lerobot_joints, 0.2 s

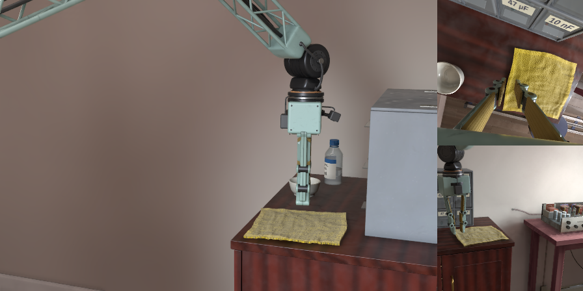R joints 39 61 68 -3 53 43, 778 -619 853, -6 -1 -100, -98 -17 6, 28. Torso joints 151. Camera -676 -931 1286, 92 34 -20, 35 -94 -1
{"j1.pos": 38.8, "j2.pos": 61.1, "j3.pos": 68.1, "j4.pos": -3.1, "j5.pos": 52.9, "j6.pos": 43.2, "grip.pos": 16, "t1.pos": 151.1}

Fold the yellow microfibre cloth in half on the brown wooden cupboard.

{"j1.pos": 38.7, "j2.pos": 61.7, "j3.pos": 67.2, "j4.pos": -3.0, "j5.pos": 53.3, "j6.pos": 44.7, "grip.pos": 16, "t1.pos": 151.1}
